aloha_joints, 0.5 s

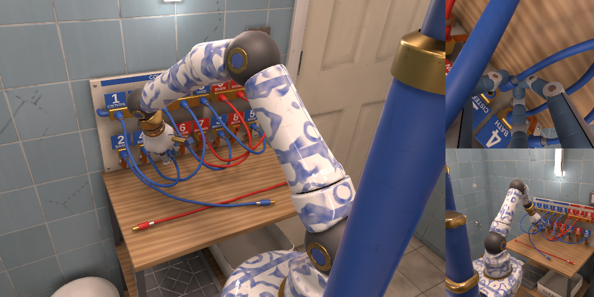R joints -5 40 17 90 -48 51 -54, 628 61 87, 30 -34 -89, -14 91 -39, 7, tips 0 -25 145, 4 1 146, -5 2 147. Torso joints 462. Base. Camera -172 389 675, 70 -46 -54, -52 -85 4
[-0.080, 0.691, 0.300, 1.564, -0.834, 0.889, -0.939, 0.05, 0.000, -0.025, 0.145, 0.004, 0.001, 0.146, -0.005, 0.002, 0.147, 0.462, 0.000, 0.000, 0.000]

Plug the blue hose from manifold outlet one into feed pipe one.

[-0.073, 0.698, 0.287, 1.572, -0.854, 0.852, -0.934, 0.18, 0.000, -0.003, 0.134, -0.026, -0.015, 0.119, 0.026, -0.015, 0.118, 0.462, 0.000, 0.000, 0.000]
